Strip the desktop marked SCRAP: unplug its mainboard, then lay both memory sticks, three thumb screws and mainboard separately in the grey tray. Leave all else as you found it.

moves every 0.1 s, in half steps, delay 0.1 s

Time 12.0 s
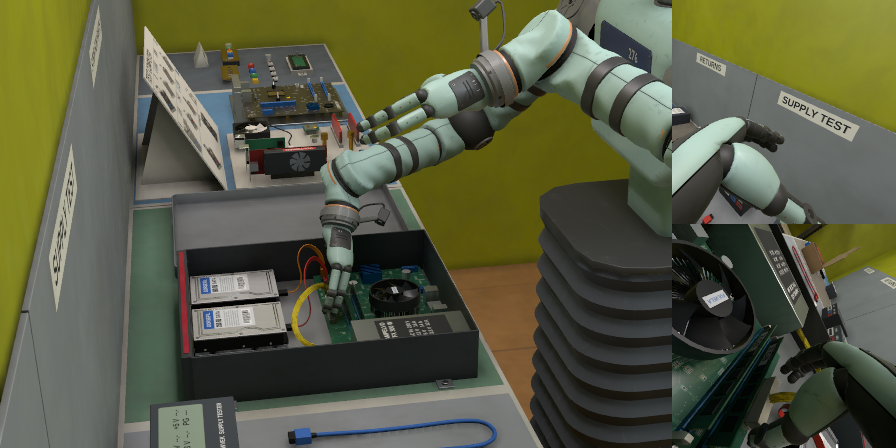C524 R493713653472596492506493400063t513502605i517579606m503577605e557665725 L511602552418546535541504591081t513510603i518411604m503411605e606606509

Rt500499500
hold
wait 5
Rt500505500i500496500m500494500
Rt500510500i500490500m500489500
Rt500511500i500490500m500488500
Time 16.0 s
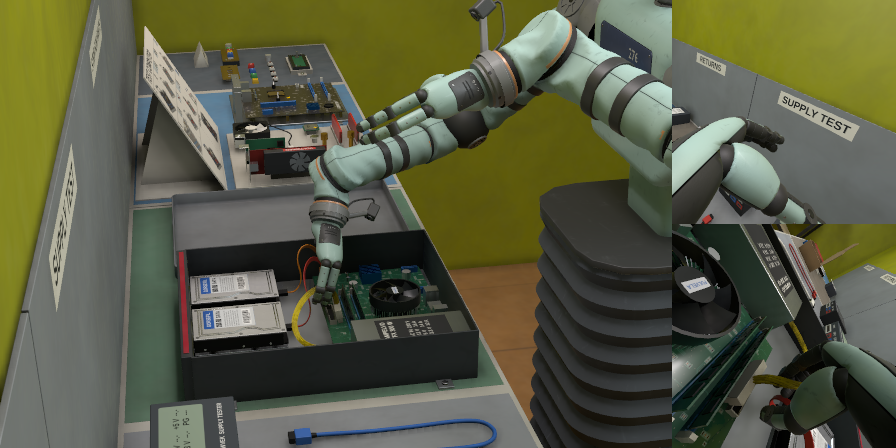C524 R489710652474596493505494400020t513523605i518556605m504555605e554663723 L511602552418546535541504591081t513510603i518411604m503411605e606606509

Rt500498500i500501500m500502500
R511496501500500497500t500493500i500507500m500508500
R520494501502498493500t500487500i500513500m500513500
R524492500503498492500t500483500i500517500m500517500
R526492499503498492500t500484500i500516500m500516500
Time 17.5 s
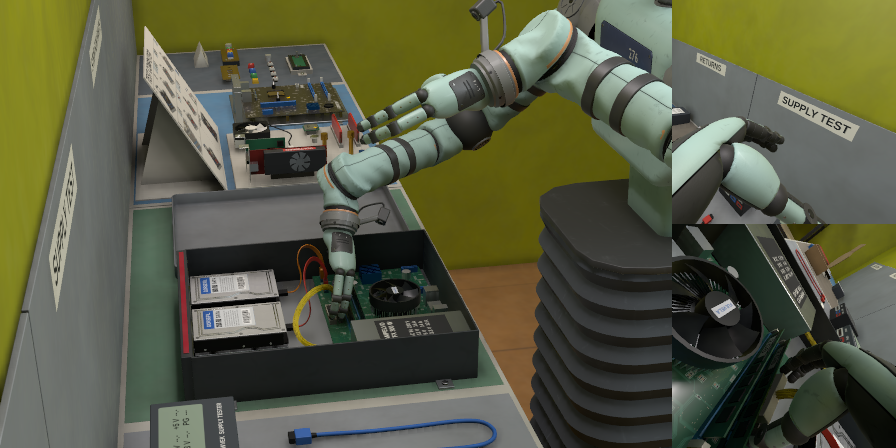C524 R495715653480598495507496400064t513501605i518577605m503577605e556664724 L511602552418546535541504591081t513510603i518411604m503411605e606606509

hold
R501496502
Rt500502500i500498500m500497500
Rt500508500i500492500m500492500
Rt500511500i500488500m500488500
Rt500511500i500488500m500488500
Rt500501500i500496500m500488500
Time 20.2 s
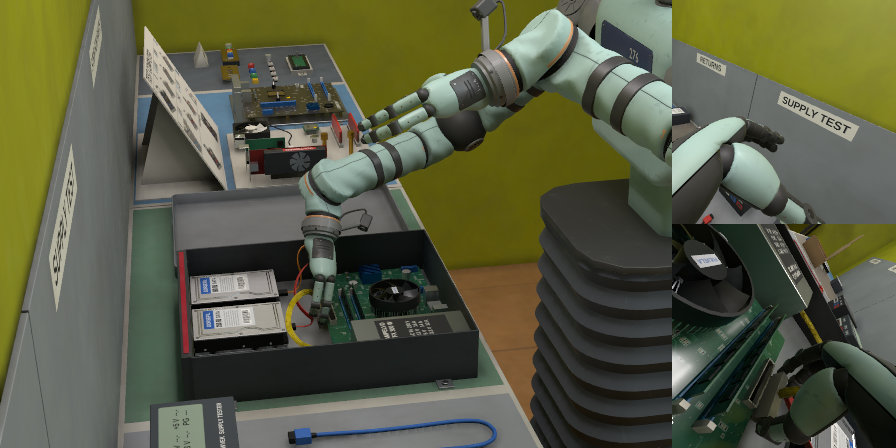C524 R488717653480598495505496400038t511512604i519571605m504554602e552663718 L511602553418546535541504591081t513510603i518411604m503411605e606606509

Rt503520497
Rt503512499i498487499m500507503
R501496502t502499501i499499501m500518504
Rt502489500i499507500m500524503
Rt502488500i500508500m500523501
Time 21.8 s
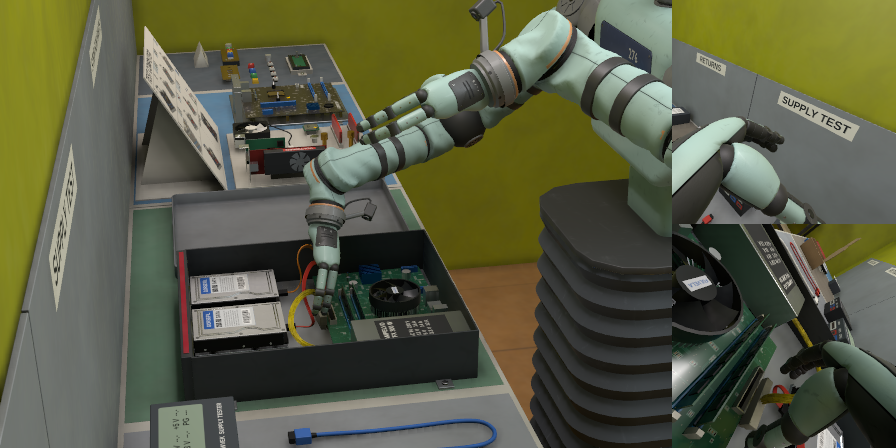C524 R490708653478597495502495400069t513499605i518579605m503583605e554661727 L511602552418546535541504591081t513510603i518411604m503411605e606606509

R528440526490538504500m500496500e541508549
R521460530487550501500e550520536
R514472531487552501500e549524523
R507482529489550499500
R500490527490548498500
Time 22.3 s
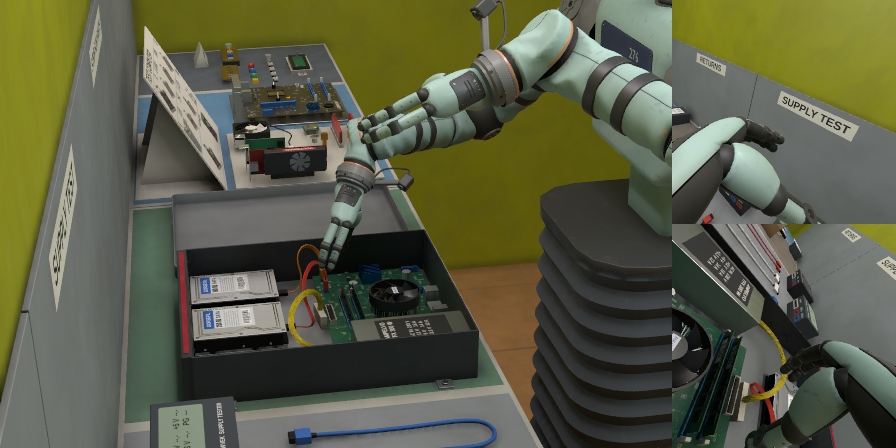C524 R496696660474596496467487407067t513499605i518579605m503579605e564664736 L511602553418545535541504591081t513510603i518411604m503411605e606606509

R494496524489546496500
R493500522489544496500
R491502524490542498500
R493502522490542498500
R493502522490542495500
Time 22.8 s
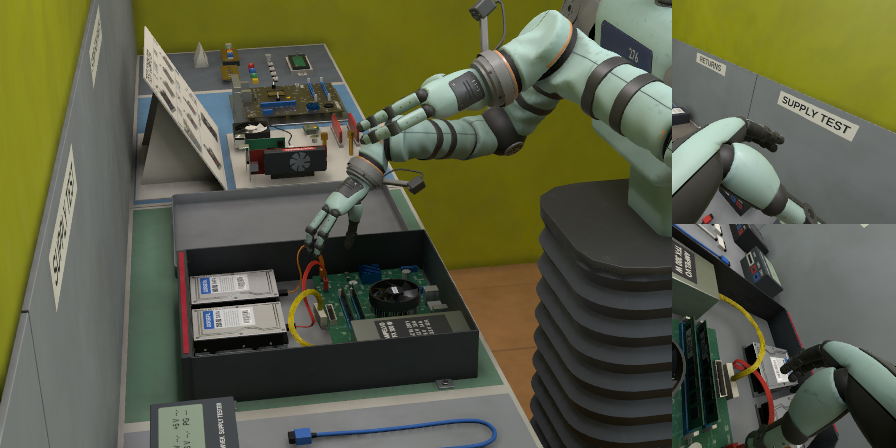C524 R494695667475597497430480432067t513499605i518579605m503579605e573672733 L511602552418546535541504591081t513510603i518411604m503411605e606606509

R493500522490542495500
R493500522492544497500
R493502522492544497500
R492502521492540497500
R493500517493532498500
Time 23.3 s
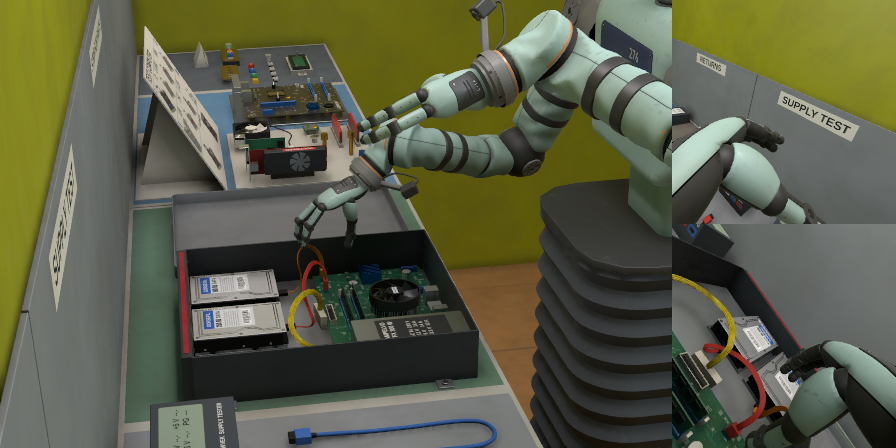C524 R491696673479598497408479468067t513499605i518579605m503579605e580678723 L511602552418546535541504591081t513510603i518411604m503411605e606606509

R498500513496522498500
hold
R500498503500502500500
R501496502
hold
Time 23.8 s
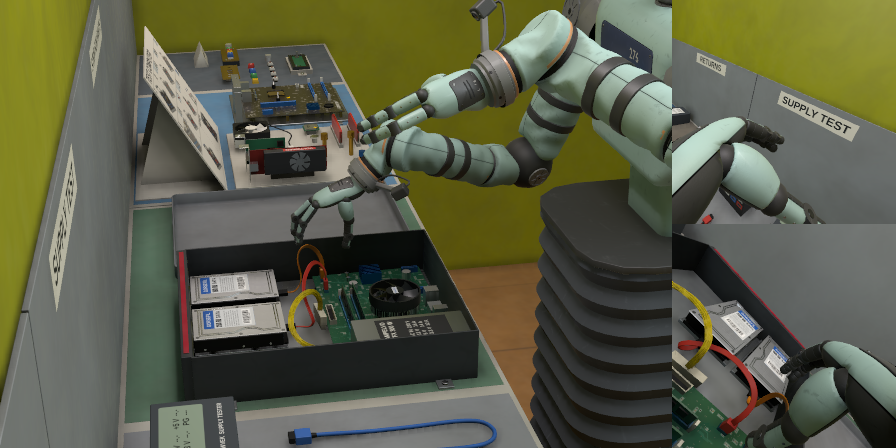C524 R490697675480598497403479485067t513499605i518579605m503579605e581681718 L511602552418546535541504591081t513510603i518411604m503411605e606606509

R501506502502500499500t500504500i500496500m500496500
R498530501501500492500t500505500i500495500m500495500
R497552500501500486500i500495500m500495500
R500562500502500485500t500505500i500495500m500495500
R503560500502500487500t500505500i500495500m500495500
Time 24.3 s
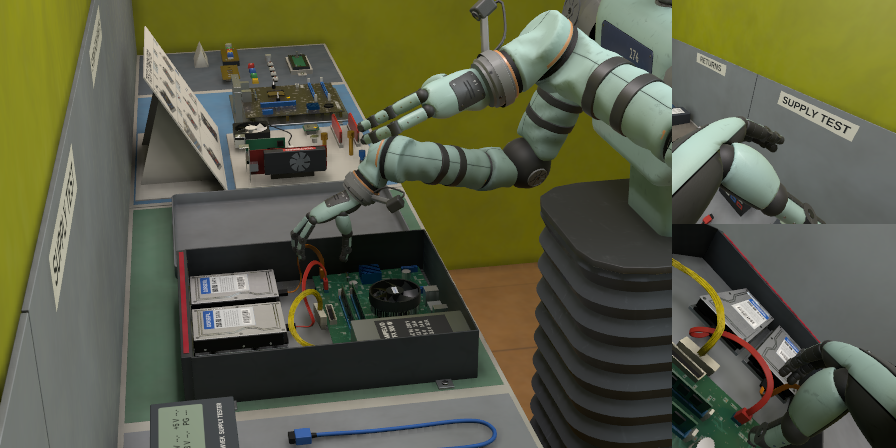C524 R490705675487599498402487485058t513503605i518574605m503574605e580680717 L511602552418546535541504591081t513510603i518411604m503411605e606606509

R508548501i500495500m500495500
R508532501t500504500i500495500m500495500
R507514502t500504500i500495500m500495500
Rt500504500i500495500m500495500
Rt500504500i500495500m500495500
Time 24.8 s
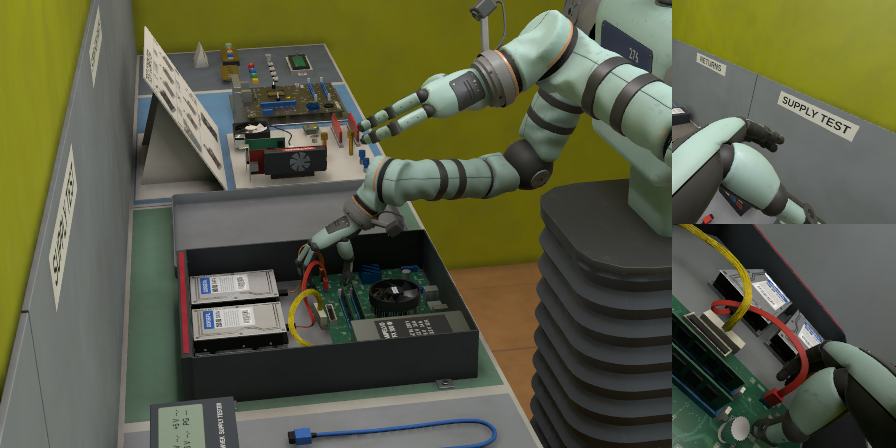C524 R491715675491600499401491485044t513510605i518566605m503567605e581681717 L511602552418545535541504591081t513510603i518411604m503411605e606606509

R501498502t500504500i500495500m500495500
Rt500504500i500495500m500495500
Rt500504500i500495500m500495500
Rt500505500i500495500m500495500
Rt500505500i500495500m500495500
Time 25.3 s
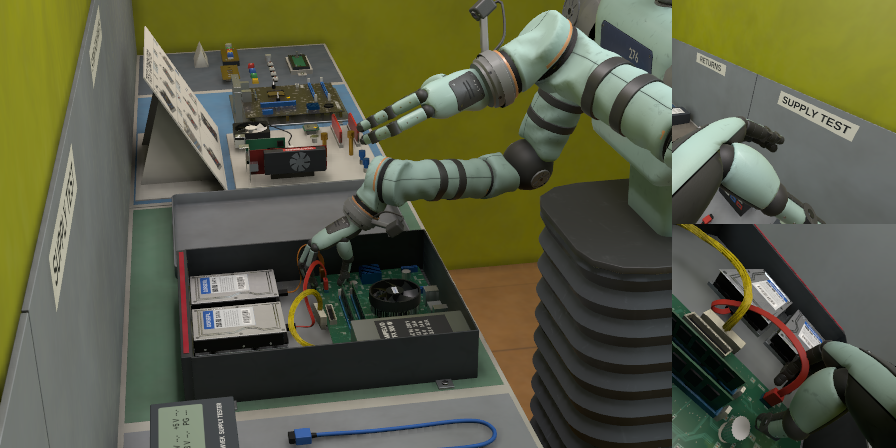C524 R491715675491600499401491485030t513516605i518558605m503558605e582681717 L511602552418546535541504591081t513510603i518411604m503411605e606606509

Rt500505500i500495500m500495500
Rt500505500i500495500m500495500
Rt500505500i500494500m500495500
Rt500505500i500494500m500495500
Rt500505500i500494500m500495500
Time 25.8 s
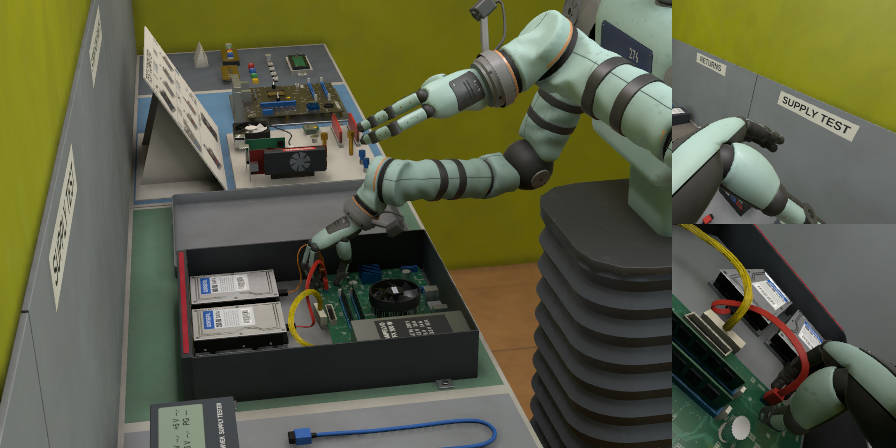C524 R491715675491600499401491485015t513523605i518550606m503551605e582681717 L511602552418546535541504591081t513510603i518411604m503411605e606606509

Rt500505500i500494500m500494500
Rt500505500i500499500m500494500
Rt499505500i500499499m500496500
Rt499506500m500500499
Rt500506500
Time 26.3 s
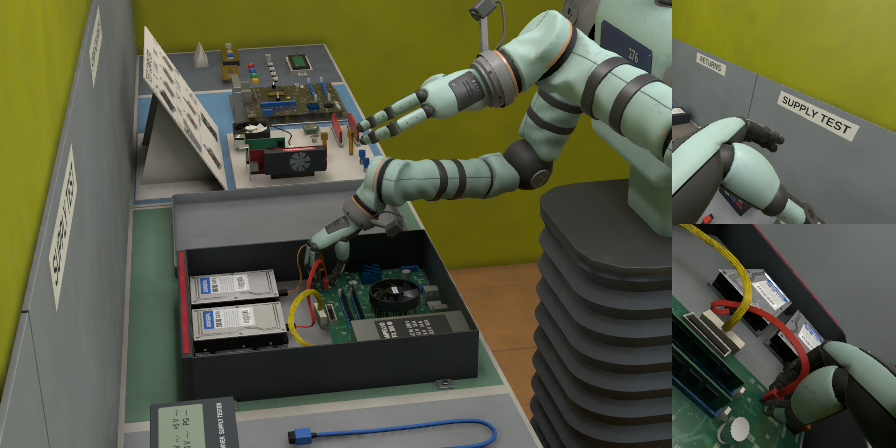C524 R491715675491600499401491485005t513529605i518548606m503546606e581681717 L511602552418546535541504591081t513510603i518411604m503411605e606606509

Rt500506500
Rt501509496i499492497m500494498
Rt502521490i499484494m501489496
Rt504528485i499479491m501487494
Rt503524489i499482493m501491496
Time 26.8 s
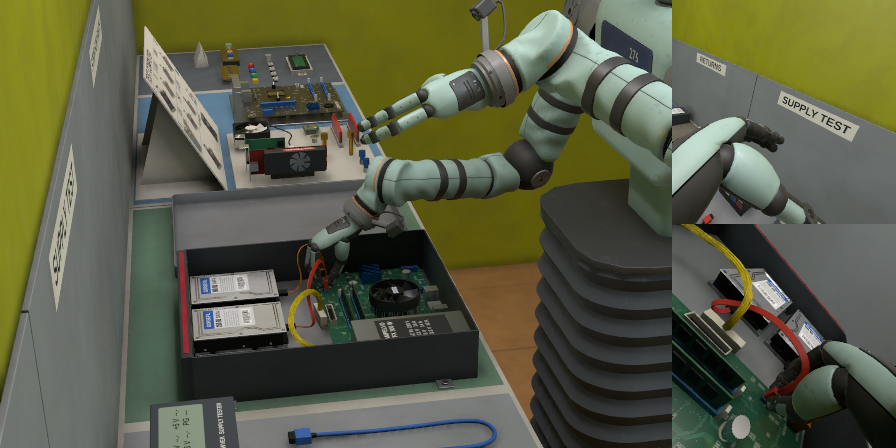C524 R491716675491600499401491485000t513534604i518548606m504543604e582681717 L511602552418546535541504591081t513510603i518411604m503411605e606606509

Rt503526487i498480491m500493497
Rt503522489i501483492m500495498
R500494500i501482492
R500488500t503524489
R501482502t503525487i502481491m501496497
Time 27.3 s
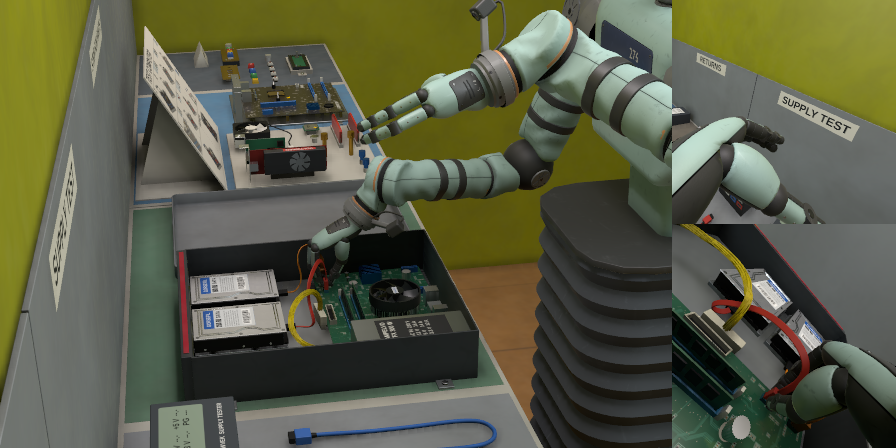C524 R491715675492600499401491485000t513534604i518548606m503538603e581681717 L511602552418546535541504591081t513510603i518411604m503411605e606606509

R502476499t503528485i498478490m501495497
R502472499t504531483i498476488m501494497
R503480500t504527486i499478490m500496498
R501484502t503522490i498482492m500497499
R501490502i499481492
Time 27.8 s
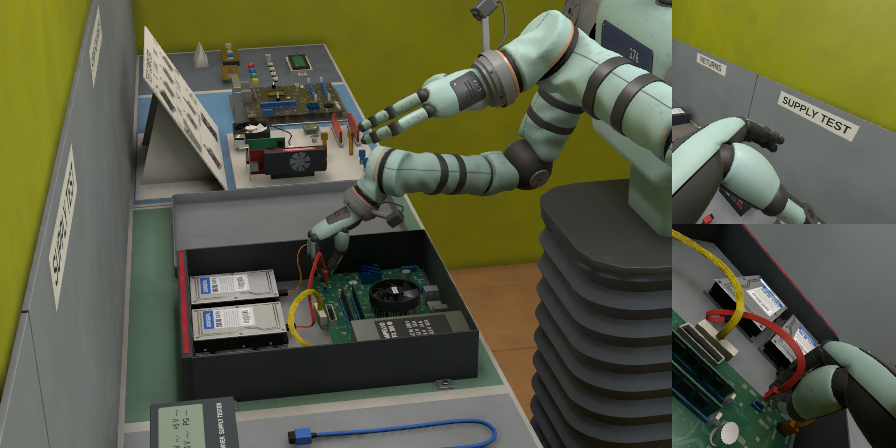C524 R491710675491600499401491485000t512537603i519548606m503537603e581681716 L511602552418545535541504591081t513510603i518411604m503411605e606606509

hold
Rt503518492i497483493
Rt504521490i500480491
Ri500479491
Ri495482492
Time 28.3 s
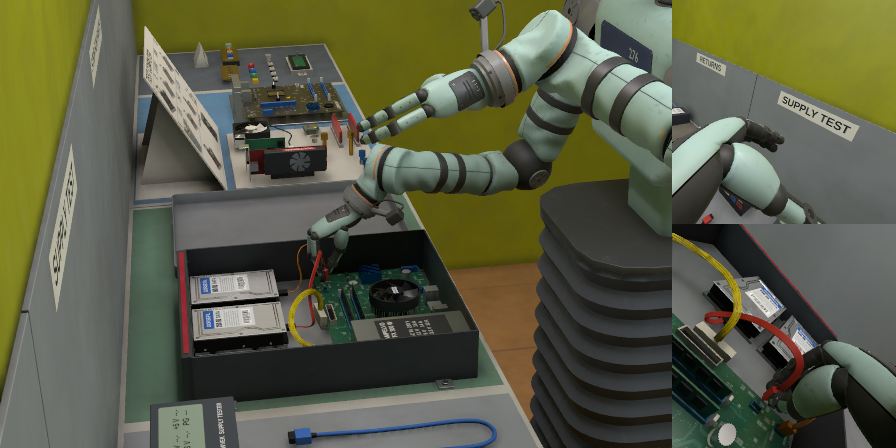C524 R491710675491600499401491485000t512537604i522547606m504537603e581681716 L511602552418546535541504591081t513510603i518411604m503411605e606606509

Rt502513495i495487495m500499500
Rt503516493i498483493m500498499
Rt503520491i499480492m500497499
Rt504522489i499478491m501497498
R487498501
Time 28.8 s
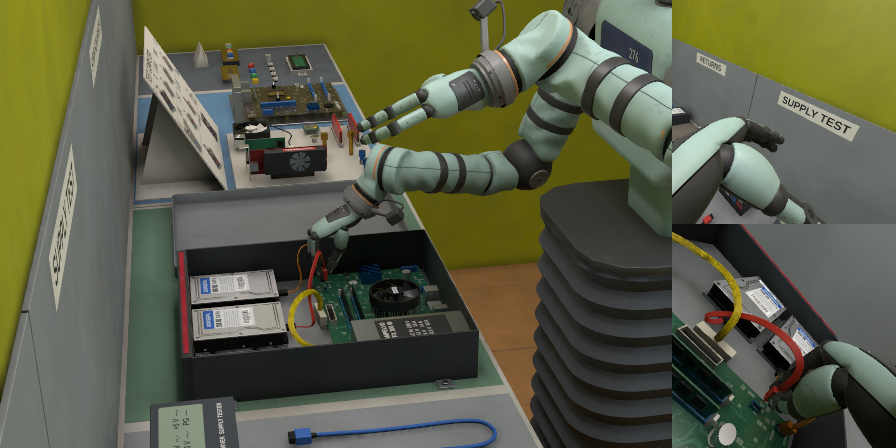C524 R491710675491600499401491485000t512537604i519548607m503537603e581681716 L511602552418546535541504591081t513510603i518411604m503411605e606606509

R466500498t503519491i497481492m501497498
R459508496t503521490i496480491m500496498
R465520496t503524488i496478490m499495498
R479526497t504528485i497475488m499495497
R493528501t504531482i498473486m499495496
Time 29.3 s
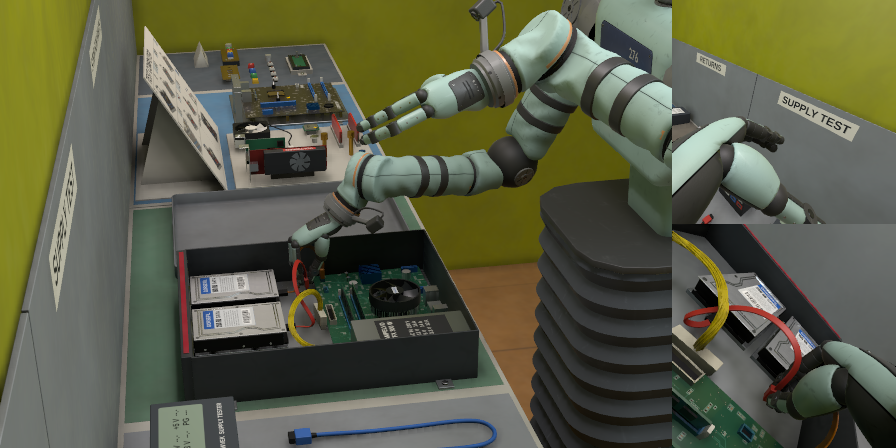C524 R482714674492600499401491485000t514536604i518549607m505535603e574679714 L511602552418546535541504591081t513510603i518411604m503411605e606606509

R500518503t503527485i497475488m499496497
Rt502522489i497479491m499497498
hold
hold
R501498502t499501499i500501500
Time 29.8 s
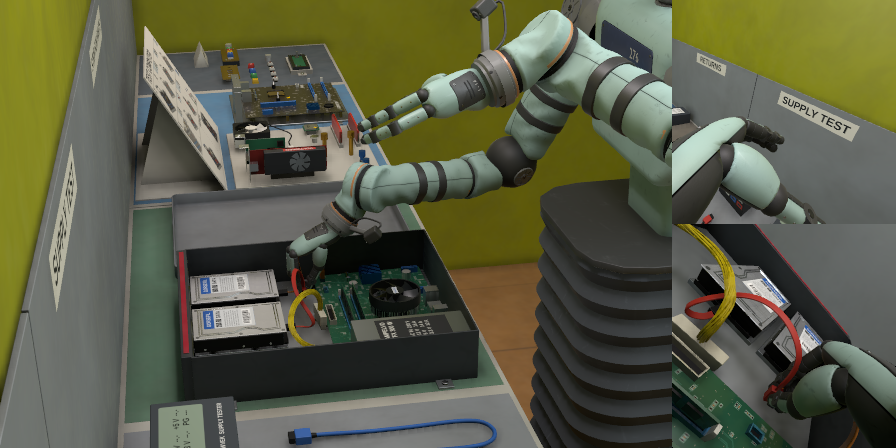C524 R482717674491600499401491485000t513537604i518549607m504536603e574678714 L511602552418546535541504591081t513510603i518411604m503411605e606606509

Rt499489499i500508500
Rt500491498
Rt497489500i500508500
Rt497494501i500508499
Rt497497502
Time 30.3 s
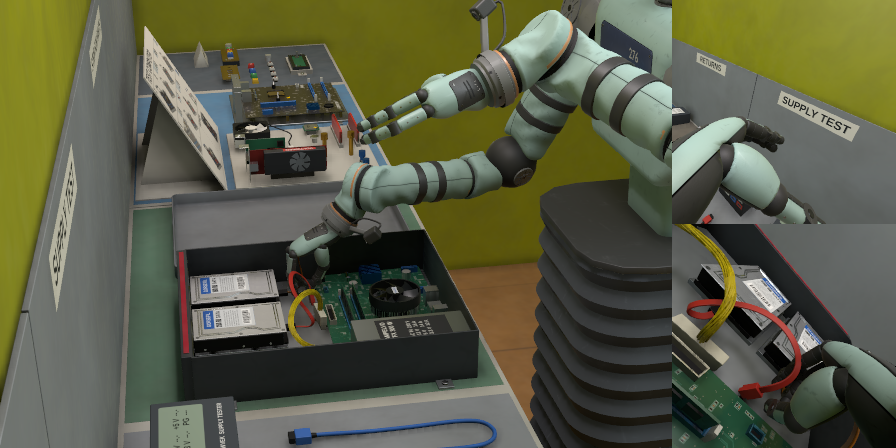C524 R482718674491600499401491485005t513528603i518558607m504533601e574678714 L511602552418546535541504591081t513510603i518411604m503411605e606606509

Ri500503499
hold
Rt499500500
hold
hold
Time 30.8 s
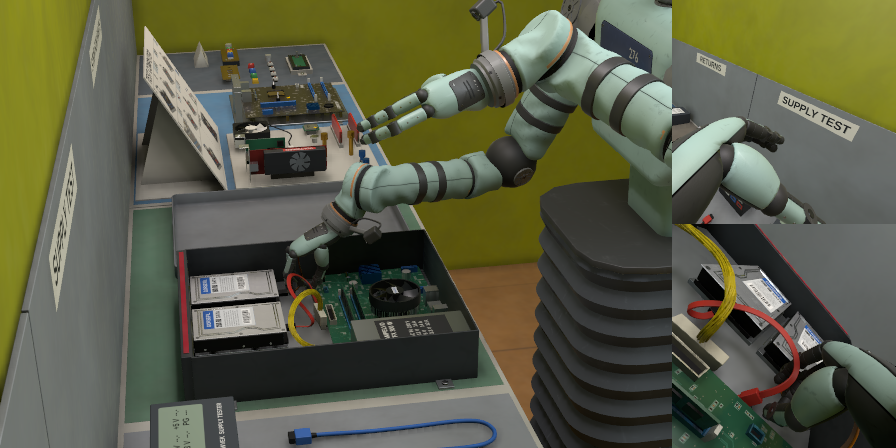C524 R482718674491600499401491485009t512526605i518562606m504533601e574678714 L511602552418546535541504591081t513510603i518411604m503411605e606606509

hold
hold
hold
R503470503t501497500i499494499m499527504
R502442506t501491500i499500499m499537503
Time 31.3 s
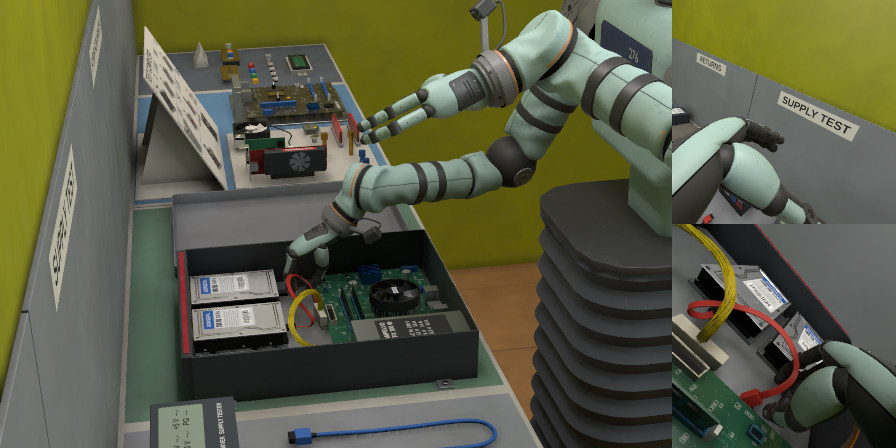C524 R482715674491600499402491485012t511525604i518561606m504538602e574678714 L511602552418546535541504591081t513510603i518411604m503411605e606606509

R507422508498500504500t501486500i500507499m499539500
R512414511499500508500t501483500i500514500m500528498
R522432531499500511500t500481500i500517500m500515500
R529456552498500513500t500484500i500515500m500508502
R527478556499500511500i500509500m500502502
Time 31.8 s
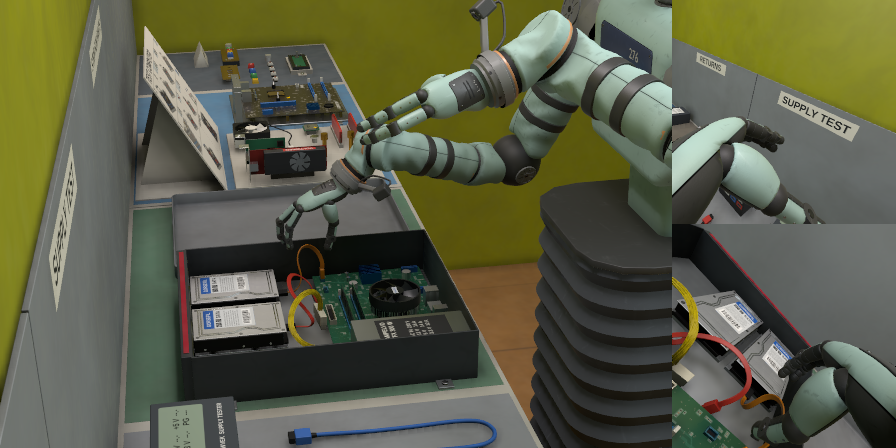C524 R485698679484599498402484485060t513505605i518575605m503580604e576679717 L511602552418545535541504591081t513510603i518411604m503411605e606606509

R521494548499500508500
R511500528
hold
hold
hold
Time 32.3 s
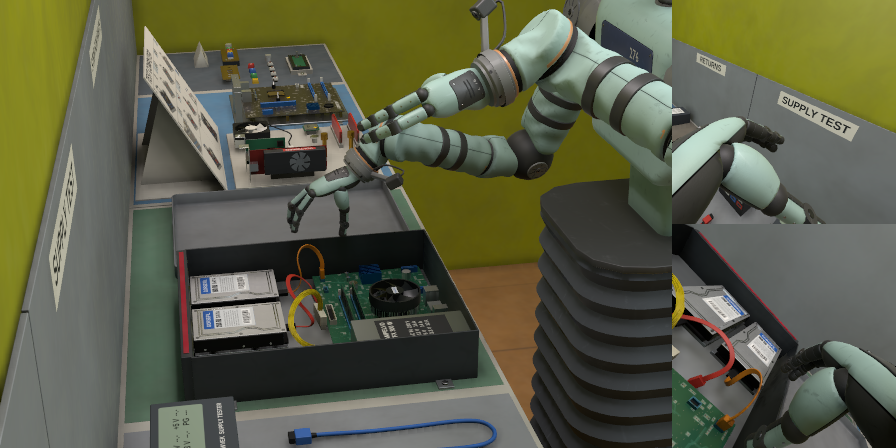C524 R488697687479598497403479485071t512497605i518581605m503581605e583679724 L511602553418546535541504591081t513510603i518411604m503411605e606606509

hold
hold
hold
R503498503
hold
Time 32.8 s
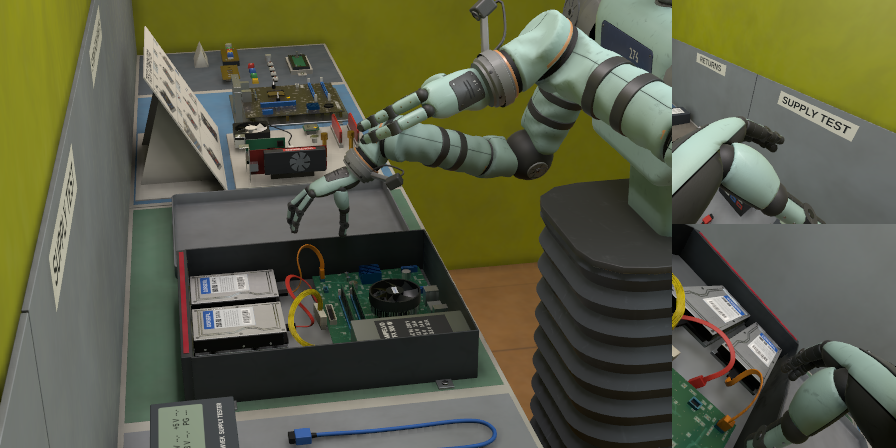C524 R488697687479598497403479486071t512497605i518581605m503581605e583679724 L511602552418546535541504591081t513510603i518411604m503411605e606606509

hold
hold
R500526500499500493500t500504500i500495500m500495500
R499554498501500486500
R500562500502498485500t500504500m500495500
R503560497502498487500t500504500i500496500m500495500
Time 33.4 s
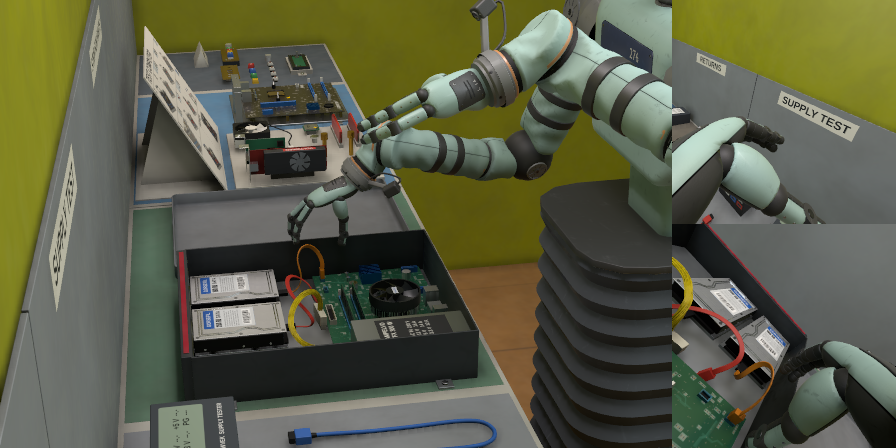C524 R488703687485599498402485485065t513500605i518577605m503578605e582679723 L511602552418546535541504591081t513510603i518411604m503411605e606606509

R507550496502500493500t500504500i500495500m500495500
R509536495t500504500m500495500
R509518498t500504500i500495500m500495500
Rt500504500i500495500m500495500
Rt500504500i500495500m500495500
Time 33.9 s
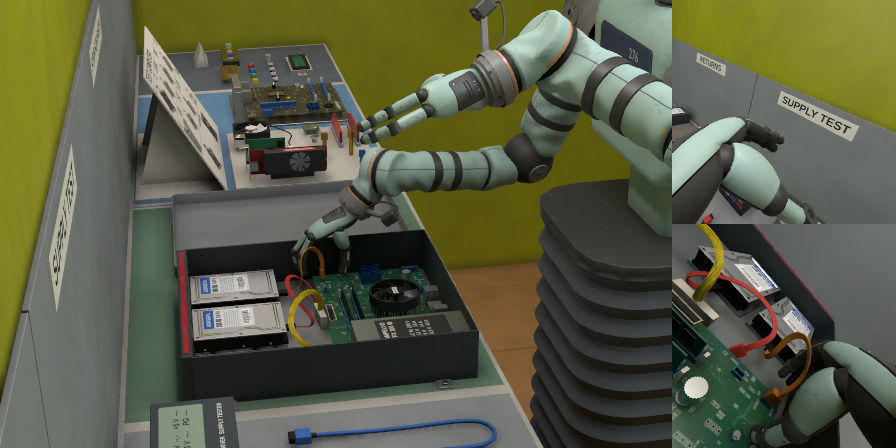C524 R489715685491600499402491485053t513505605i518571605m503571605e583680722 L511602552418546535541504591081t513510603i518411604m503411605e606606509

Rt500504500i500495500m500495500
Rt500504500i500495500m500495500
Rt500504500i500495500m500494500
Rt500504500i500495500m500495500
Rt500504500i500495500m500494500
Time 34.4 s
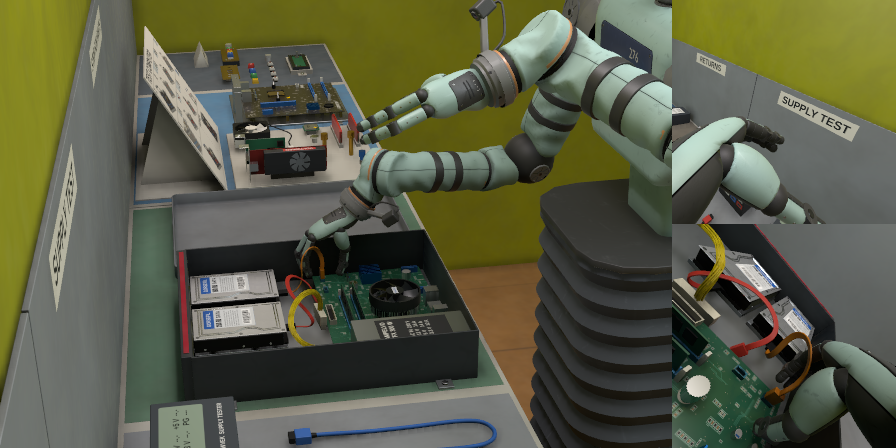C524 R490716685491600499402491485038t513512605i518563605m503562606e583680722 L511602552418546535541504591081t513510603i518411604m503411605e606606509

Rt500505500i500495500m500494500
Rt500505500i500495500m500494500
Rt500505500i500495500m500494500
Rt500505500i500494500m500494500
Rt500506500i500494500m500494500
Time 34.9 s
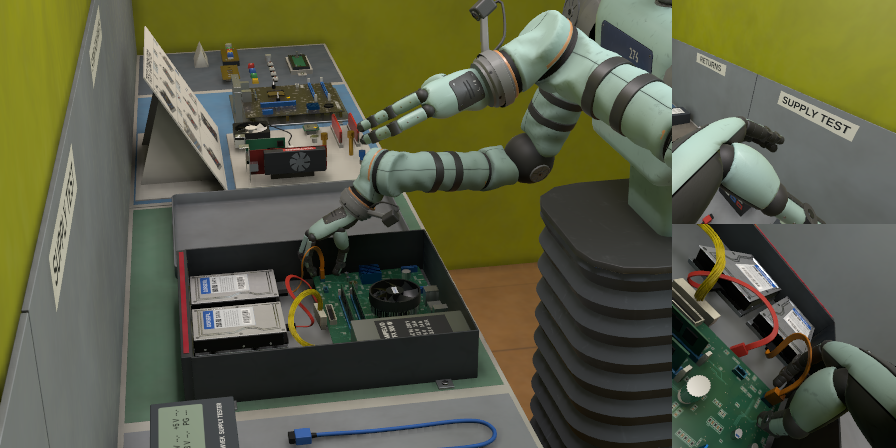C524 R490716685491600499402491485024t513518605i518556605m503553606e583680722 L511602552418546535541504591081t513510603i518411604m503411605e606606509

Rt500506500i500494500m500494500
Rt500506500i500494500m500494500
Rt500506500i500494500m500499500
Rt500506500i500499500m500500499
Rt500506500
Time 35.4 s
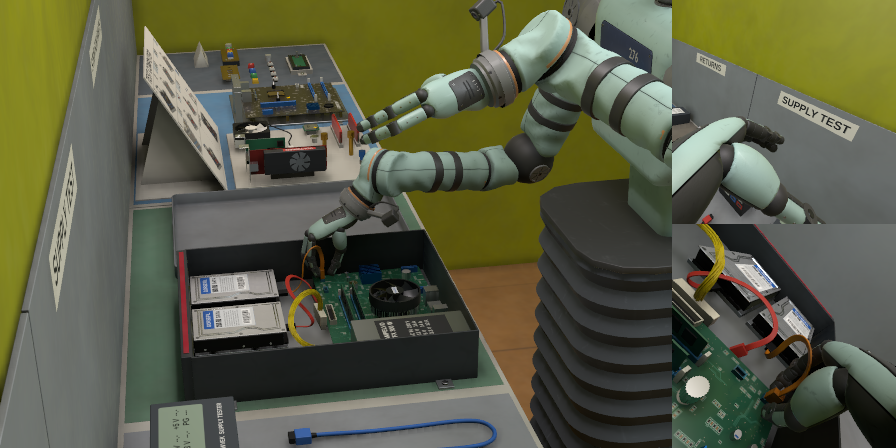C524 R489715685491600499402491485010t513526605i518549606m503548607e583680722 L511602552418546535541504591081t513510603i518411604m503411605e606606509

Rt500506500i500500499
Rt500506499
Rt500506499
Rt500503499i500497499m500498499
Rt501514494i499489496m500494497
Rt503525487i499481492m501490495
Rt504531482i498477489m501488494
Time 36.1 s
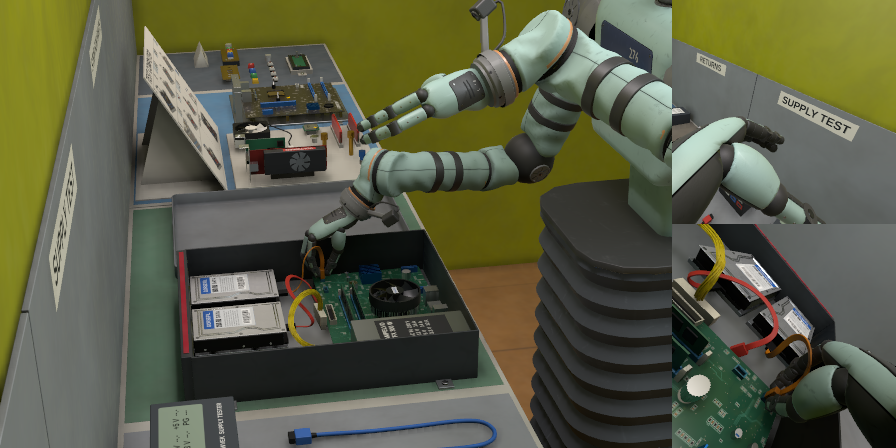C524 R490716685491600499402491485002t513534604i517549605m503548605e583680722 L511602552418546535541504591081t513510603i518411604m503411605e606606509

hold
Ri500478489
R502492499
R500484497e492496507
R500478497
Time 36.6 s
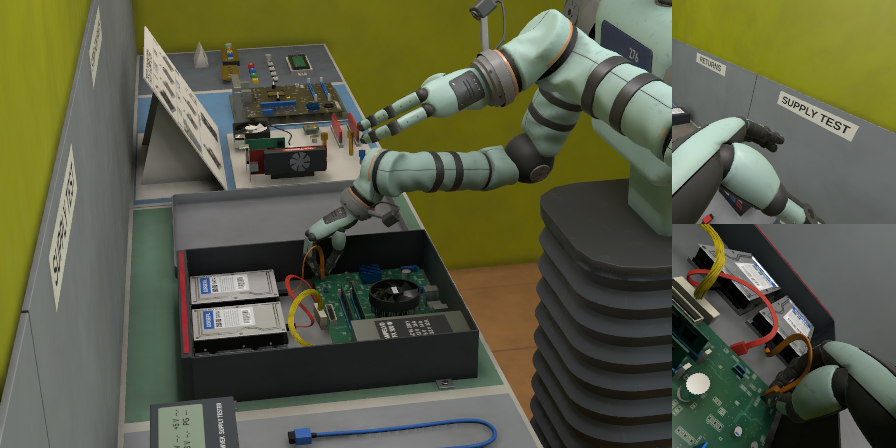C524 R490716686491600499402491485000t514535604i518549606m504541602e582680722 L511602553418546535541504591081t513510603i518411604m503411605e606606509

R503476500
R501480502
R501482502
R501486502
hold
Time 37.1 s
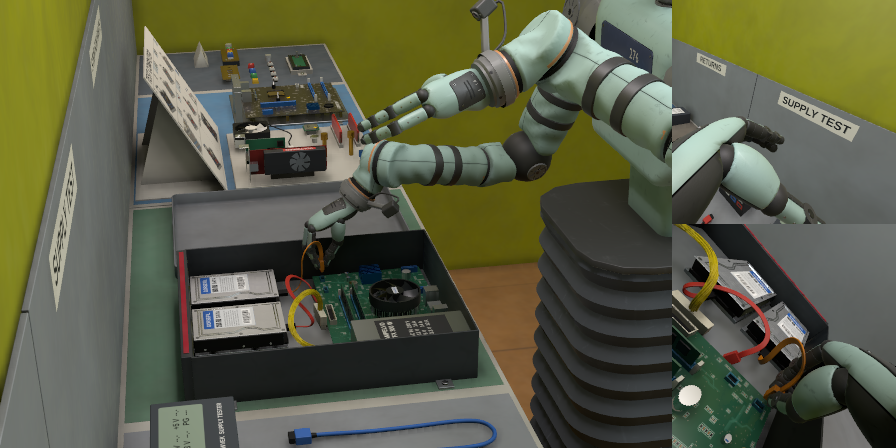C524 R490711685491600499402491485000t513536603i518549606m504541602e582679723 L511602552418545535541504591081t513510603i518411604m503411605e606606509

R501496502
hold
hold
R489498499
R466500498
R456508496
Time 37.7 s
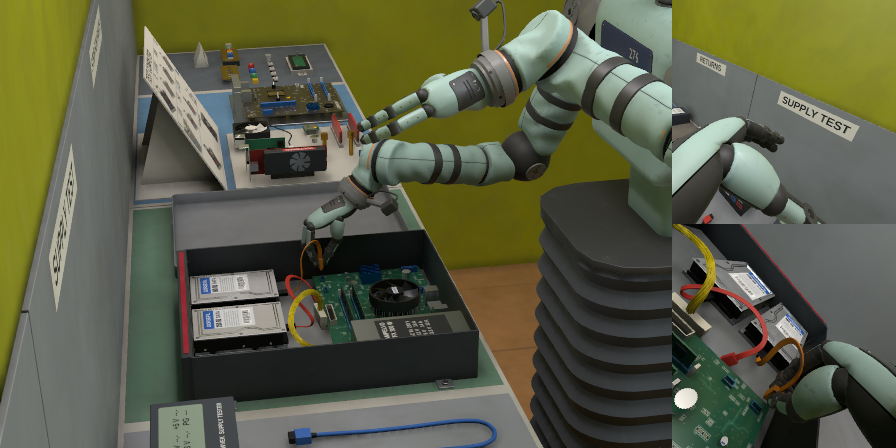C524 R487710685491600499402491485000t513536603i518549606m504541602e578678722 L511602552418545535541504591081t513510603i518411604m503411605e606606509

R458516494
R470524497
R489530499
R501522502
hold
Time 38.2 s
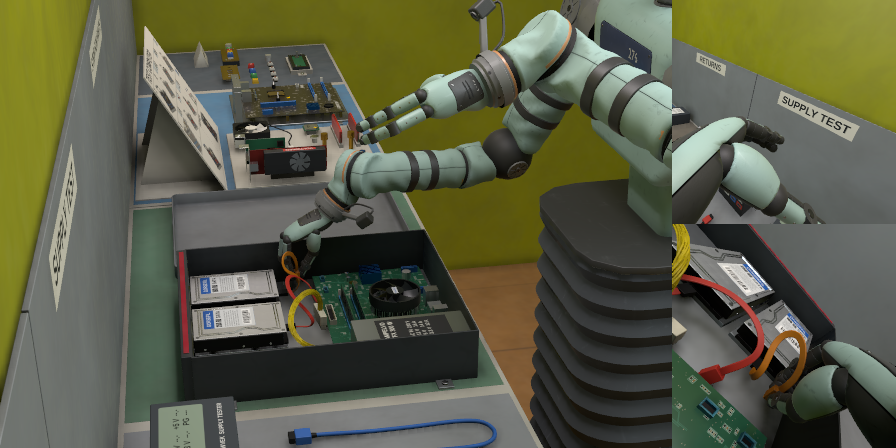C524 R479717684491600499402491485000t513536603i518549606m504541602e573677719 L511602552418546535541504591081t513510603i518411604m503411605e606606509

hold
R501498502
Rt503526486i498481491m500499499
Rt500496499i500508500m500499500
Rt500488500i499508500m500499500
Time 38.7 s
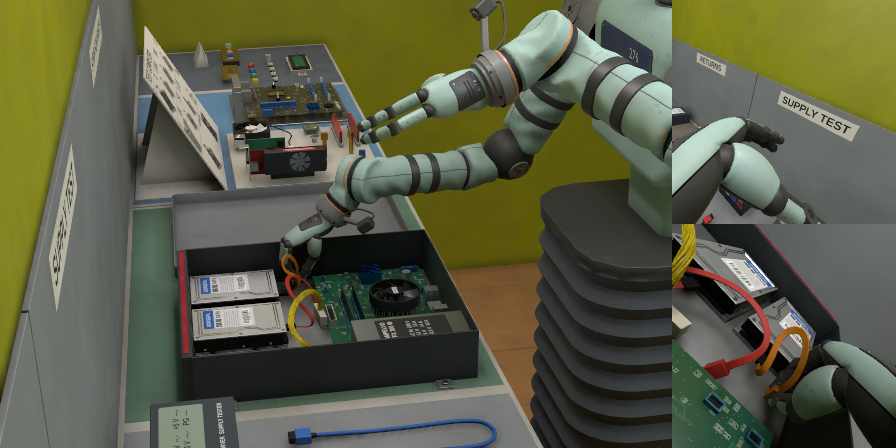C524 R479718684491600499402491485000t513536603i519549606m504542602e573677719 L511602552418546535541504591081t513510603i518411604m503411605e606606509

Rt500489499i497508499
Rt499485500i498509499
Rt499495501i500507500
Rt499500502
Ri501501501
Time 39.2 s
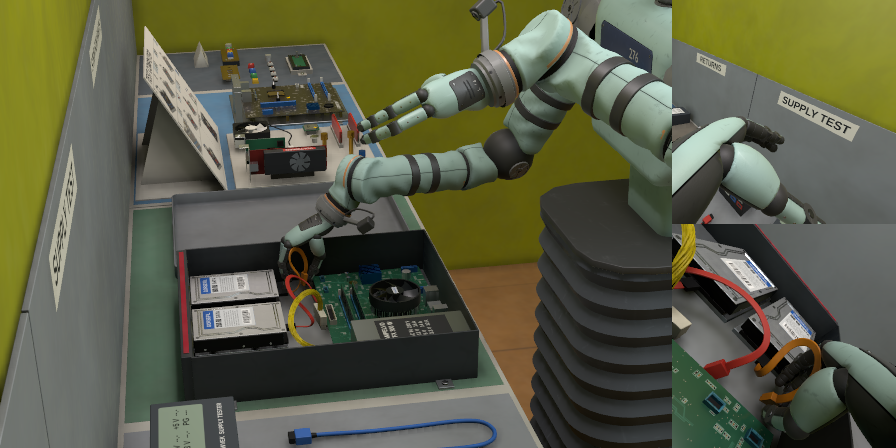C524 R479718684491600499402491485016t513522603i517561605m504541602e573677719 L511602552418546535541504591081t513510603i518411604m503411605e606606509

hold
hold
hold
R501494502i500498500m500503501
R502476506t501494500i500497500m499519503
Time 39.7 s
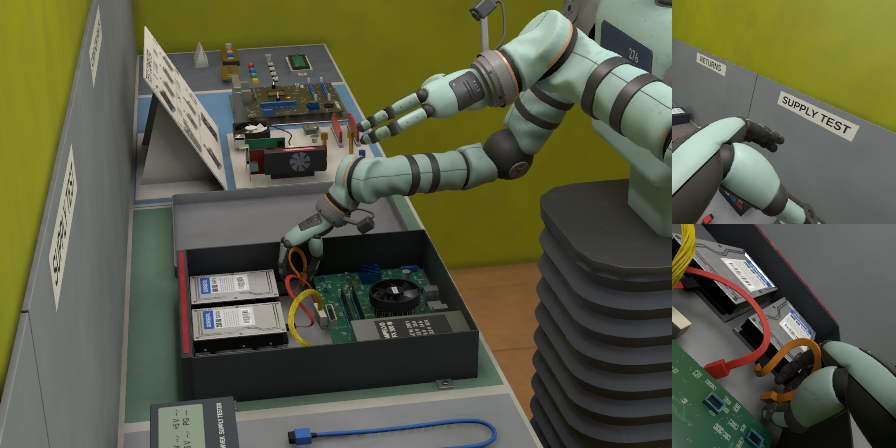C524 R479718684491600499402491485014t512525605i518562606m504541602e573677719 L511602552418546535541504591081t513510603i518411604m503411605e606606509

R501454510t501489500i500503500m499522503
R501434507t500489500i500505500m500520502
R503422503
R510418499498500504500m500505500
R516424497498500510500
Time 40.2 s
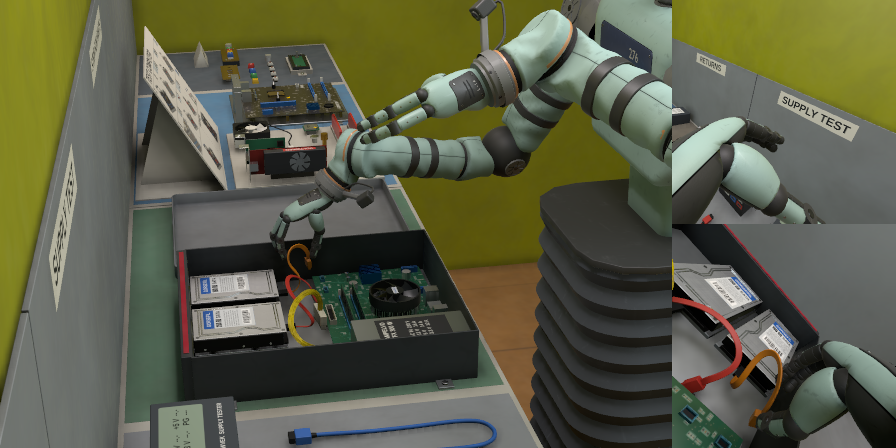C524 R479702685490600499402490485038t512514605i518565606m504565605e572676721 L511602552418546535541504591081t513510603i518411604m503411605e606606509

R519440497499500511500
R519460497498500510500
R511480498
hold
hold
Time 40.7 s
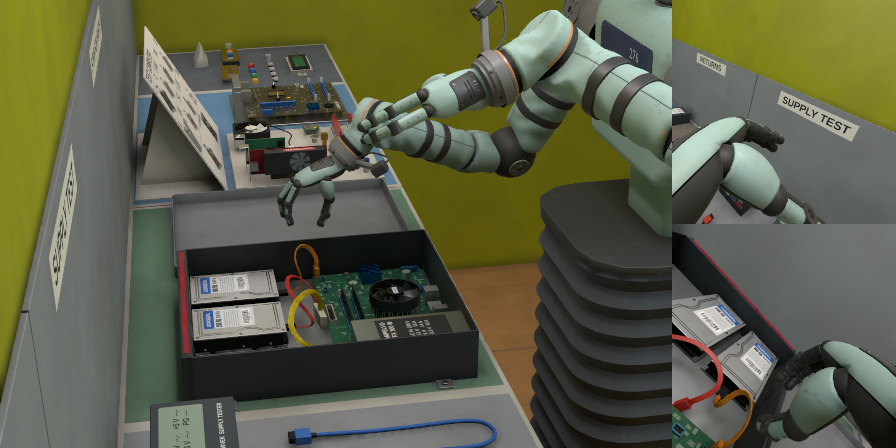C524 R483691684483598497403483485040t512513605i518565606m503566605e574677722 L511602552418545535541504591081t513510603i518411604m503411605e606606509

R501498502
R504496499t500504500i500496500m500497500
R522496486500500503500t500510500i500491500m500491500
R540498470t500513500i500488500m500488500
R556502448500500503500t500506500i500493500m500489500
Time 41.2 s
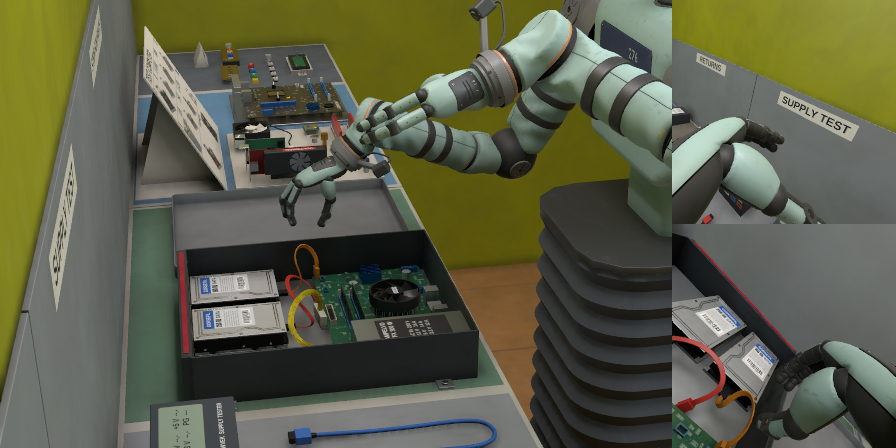C524 R486691682482598497403482485029t512519605i518560606m503561605e578679720 L511602552418546535541504591081t513510603i518411604m503411605e606606509

R561504430t500505500i500495500m500494500
R548512415500500497500t501504499i500495499m500498499e514514453
R527522407501500492500t502515495i500489496m500496498e481500463
R513534414501500486500t500501500i500499500m500499500e459488477
R506542428503500482500m500500501e454484481
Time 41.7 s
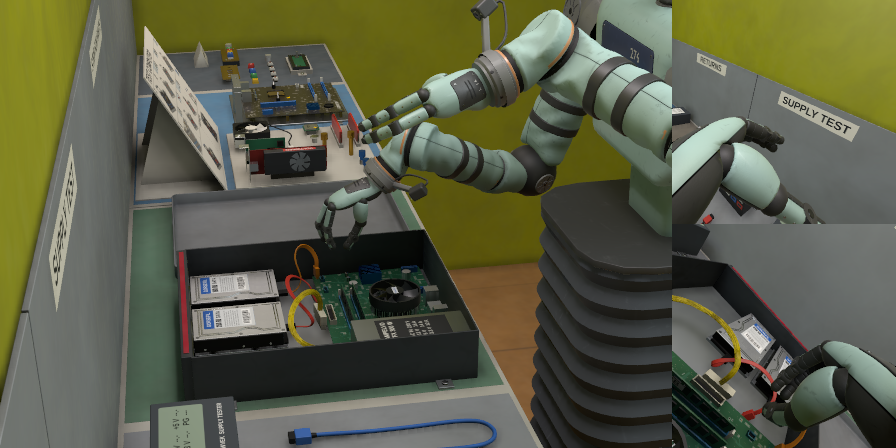C524 R498695660485599498402485485005t514532603i518547604m503551604e578681710 L511602552418545535541504591081t513510603i518411604m503411605e606606509

R505538451501498483500e461486486
R505528472499498487500e477492489
R504514489499500493500i500501500e491498492
hold
hold
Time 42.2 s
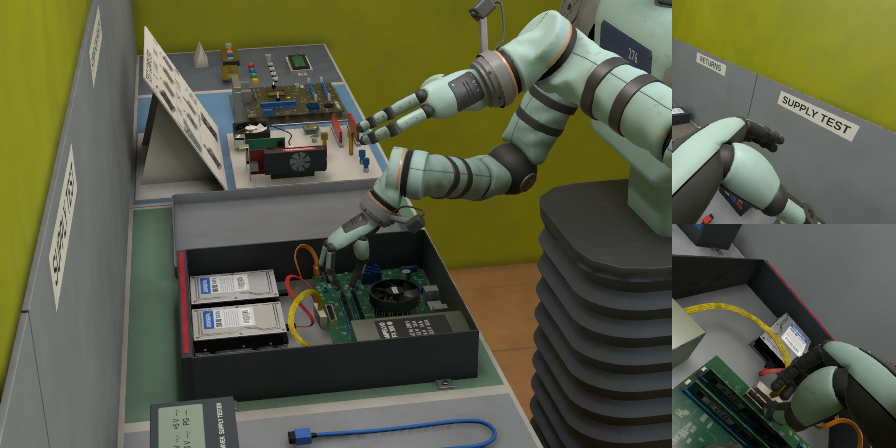C524 R499704650496600499401496485013t513527605i518552606m503552606e573679707 L511602552418546535541504591081t513510603i518411604m503411605e606606509

hold
R501498502
hold
R501508502502500499500
R500528503500500497500
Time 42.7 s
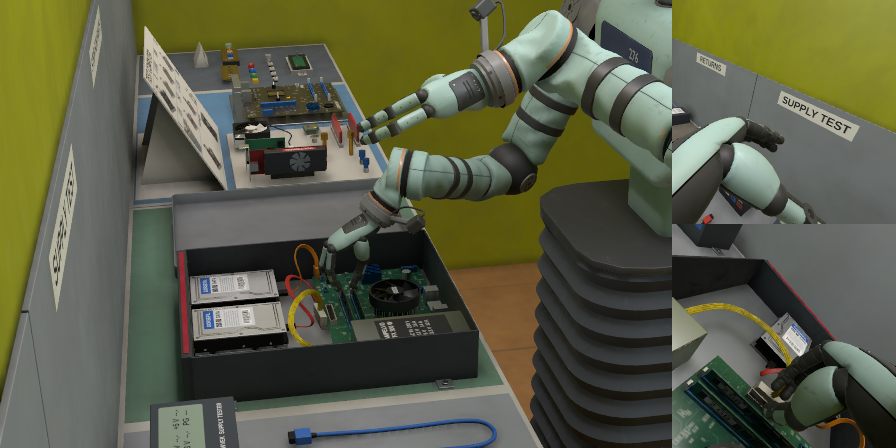C524 R499705650497600500401497485013t513526605i518552606m503552606e573679707 L511602552418546535541504591081t513510603i518411604m503411605e606606509

R500538503500500497500
R500540503502500496500
R500528503
R501510502499500498500
hold
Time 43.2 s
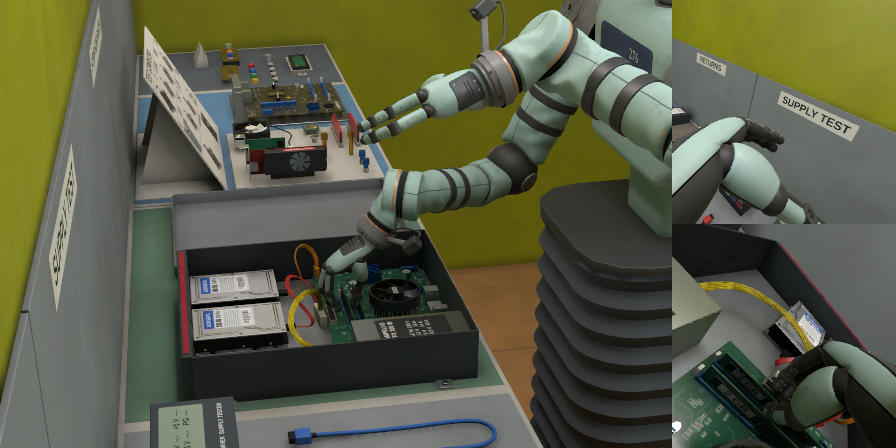C524 R499713650500600500401500485013t512526605i518552606m503552606e573679707 L511602552418546535541504591081t513510603i518411604m503411605e606606509

hold
Rt500504500i500496500m500497500
Rt500506500i500494500m500494500
Ri500494500
Rt500500499i500494500m500494500
